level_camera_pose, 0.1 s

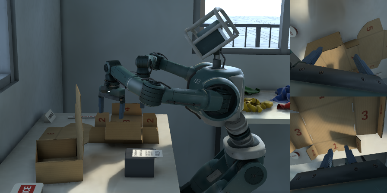R -7 525 2105, -1 100 -5, -1 5 100, 37. L -144 515 1909, -5 100 8, -83 -8 54, 100. Base. Camera 668, 0 22 97, 100 -1 0
R498631776499600495499505600037 L464629727495600508417492554100 B500500500

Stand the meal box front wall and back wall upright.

R504637767499600499499501600002 L457630731497600502403497523100
